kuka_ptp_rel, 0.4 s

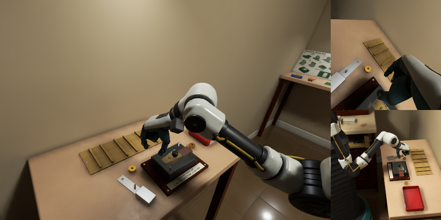R joints 4 23 117 18 -80 12, 456 -317 953, 4 0 -100, 100 -3 4, 22, tips 15 21 125, 15 73 126, 7 43 74, -10 40 65, -21 39 59. Torso joints 429. Base. Camera 286 60 1313, 31 -82 -47, -91 -40 9

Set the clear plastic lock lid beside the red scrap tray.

PTP_REL {A1 -5.25, A2 1.11, A3 3.77, A4 -9.61, A5 -2.25, A6 15.82}
GRIP(21.4)
